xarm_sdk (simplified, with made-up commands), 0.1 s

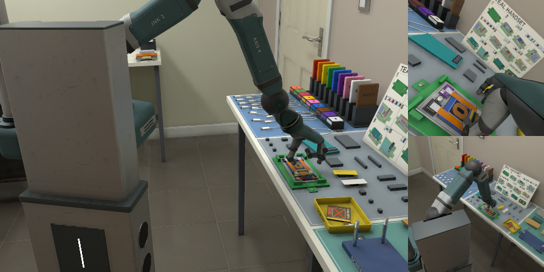R 277 -512 34, 5 3 -100, 29 -96 -1, 40, tips 15 9 117, 15 86 119, 6 43 74. Base. Camera -829 -454 573, 90 21 -38, 21 -98 -3
arm.set_servo_cartesian([277.1, -511.7, 34.4, -179.2, -3.3, 16.6])
arm.set_gripper_position(355)
arm.move_thumb(14.9, 9.4, 116.5)
arm.move_index(15.0, 85.8, 118.9)
arm.move_middle(6.3, 43.3, 74.2)
base.move(0.0, 0.0, 0.0)

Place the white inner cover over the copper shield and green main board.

arm.set_servo_cartesian([262.0, -546.4, 34.3, -178.1, -2.0, 16.1])
arm.set_gripper_position(364)
arm.move_thumb(13.8, 8.8, 117.1)
arm.move_index(15.1, 86.1, 119.4)
arm.move_middle(6.3, 43.3, 74.4)
